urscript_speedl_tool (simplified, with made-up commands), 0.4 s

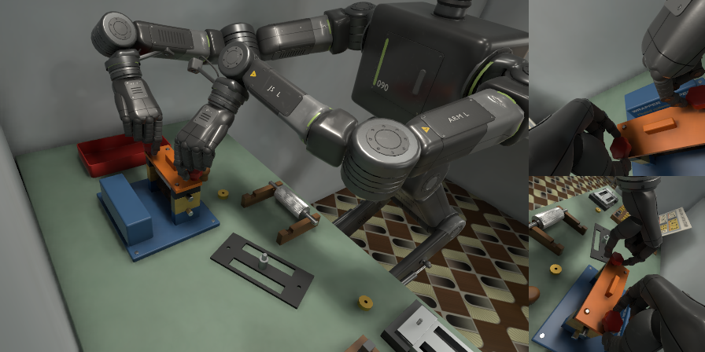R -191 404 608, 0 100 0, 61 0 -79, 17, tips 15 25 124, 15 69 126, 7 44 63, -10 42 56, -22 42 51. L -85 404 533, -1 100 0, 56 1 83, 17, tips 13 -23 125, 15 -68 125, 6 -44 63, -10 -41 56, -22 -41 51. Base. Camera 544, 9 60 80, 99 -14 0

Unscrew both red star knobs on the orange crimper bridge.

right: speedl(in_tool([0.002, 0.000, 0.000, -0.01, 0.00, 1.76]), a=5)
right: rq_move(191)
right: set_thumb([-0.001, -0.011, 0.001])
right: set_index([-0.001, 0.018, -0.001])
right: set_middle([0.000, 0.000, 0.015])
right: set_ring([0.000, -0.003, 0.010])
right: set_little([0.002, -0.005, 0.013])
left: speedl(in_tool([0.000, 0.001, 0.001, -0.01, -0.01, 1.75]), a=5)
left: rq_move(195)
left: set_thumb([-0.002, 0.012, 0.001])
left: set_index([-0.001, -0.009, 0.001])
left: set_middle([0.000, 0.000, 0.000])
left: set_ring([0.000, 0.000, 0.000])
left: set_little([0.000, 0.000, 0.000])
set_base([0.000, 0.000, 0.000])
